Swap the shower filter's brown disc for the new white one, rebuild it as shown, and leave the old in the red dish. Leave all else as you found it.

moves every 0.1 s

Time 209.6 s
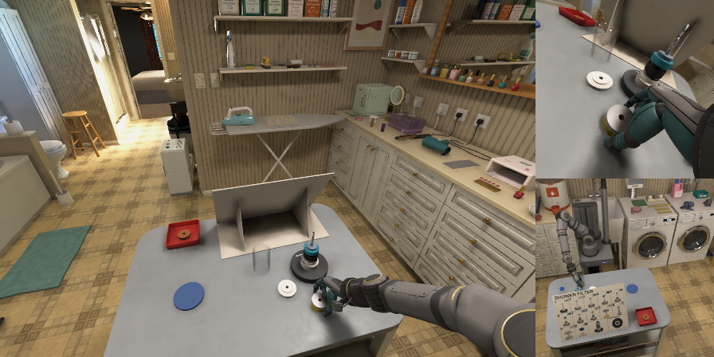C531 R537663353467594493479500598039t513504604i512575605m505536562e571566276

Rt500512500i500489500
Ri500489500
Rt500503500i500498500
Rt500504500i501497500m500500498
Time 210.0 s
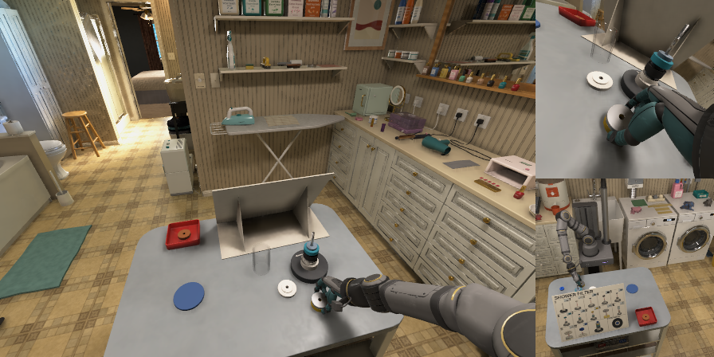C531 R537663353467594493479500598027t513512604i512567606m505536562e571566276

Rm500500497
Rt501506499i501494499
Rm500500497
Rm500500497
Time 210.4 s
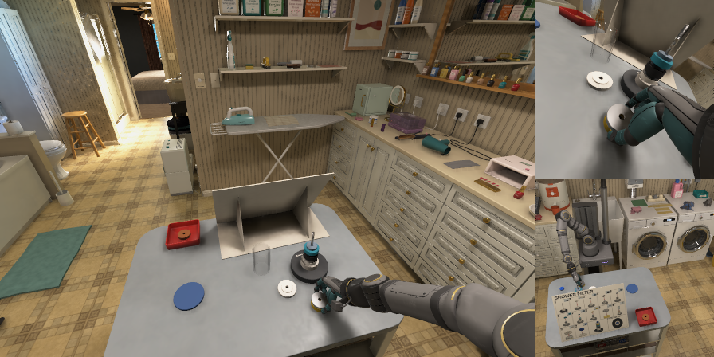C531 R537663353467594493479500598026t513513604i513567605m505536558e571566276

Rt500506500
Rm500500498
hold
R500498500
R500495500
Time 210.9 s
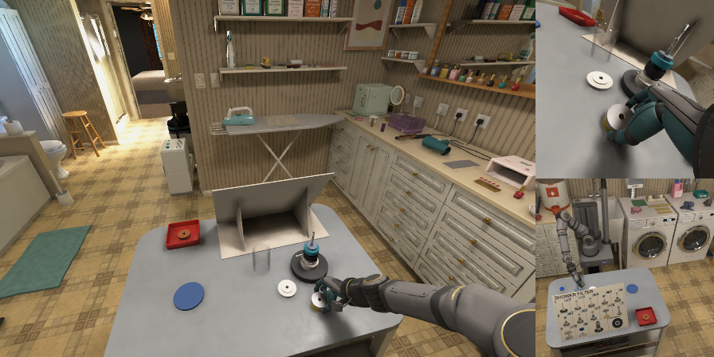C531 R537663353467594493479500598026t513513605i513567605m505536556e571566276

R500489501
R500483501
R500476503
R500470504
